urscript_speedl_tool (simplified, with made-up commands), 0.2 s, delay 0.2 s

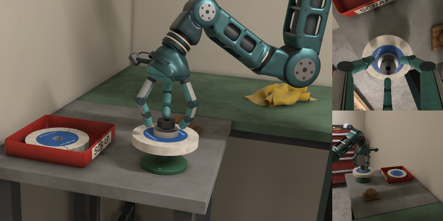R 18 320 930, 0 100 0, 88 0 48, 68, tips 0 -42 153, 36 21 152, -37 21 152. Base. Camera 434, 2 31 95, 100 -6 0

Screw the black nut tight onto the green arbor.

speedl(in_tool([0.006, -0.026, -0.106, 0.35, 0.12, -0.11]), a=5)
rq_move(96)
set_thumb([0.000, -0.058, 0.001])
set_index([0.051, 0.029, 0.001])
set_middle([-0.045, 0.024, 0.001])
set_base([0.000, 0.000, 0.00])
